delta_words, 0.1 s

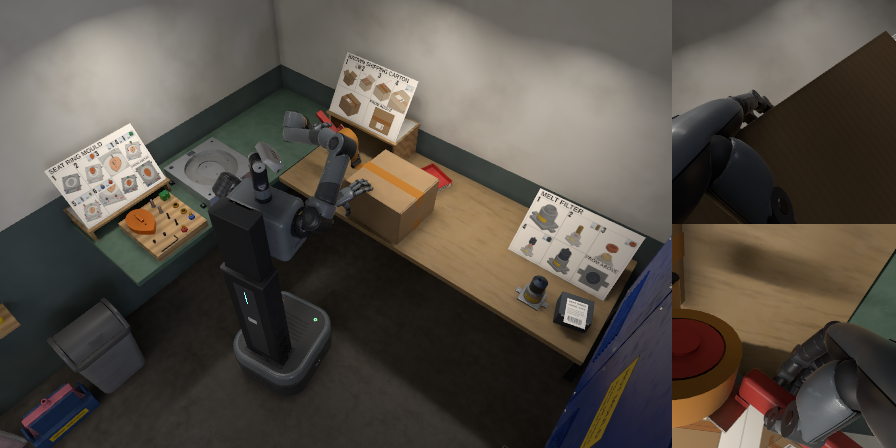R -61 1386 1798, 85 11 52, -23 96 17, 16, tips 17 30 124, 25 64 126, 6 61 125, -14 43 56. L 80 1549 1481, 68 66 33, -59 75 -29, 96, tips 16 37 106, 32 -130 106, 6 -131 108, -20 -130 103. Base. Camera 1694, -1 75 66, 100 2 0

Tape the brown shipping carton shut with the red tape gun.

R right 17 up 11 near 14 tipaway 5 tipleft 6 close 15t499528489i498477491m500493497r500500500 L down 5 away 2 tipnear 1 tipleft 1t500500500i499507504m500506503r500500501 B500500500
